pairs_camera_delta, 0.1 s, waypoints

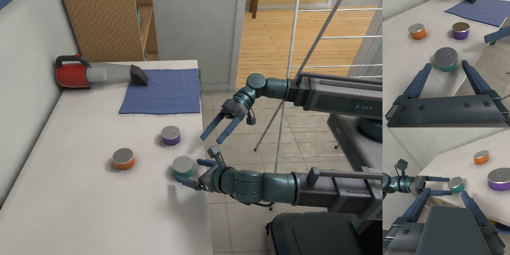R 64 32 833, -63 72 -28, -49 -9 87, 80. L -3 130 815, -57 -2 82, 72 -49 49, 80. Camera 696, -2 -72 -70

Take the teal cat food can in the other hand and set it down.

R: position x=+0 y=+0 z=+0 rotation rx=+0.2 ry=+0.1 rz=-0.2 | L: position x=-14 y=-5 z=+16 rotation rx=-0.3 ry=+0.1 rz=-0.1
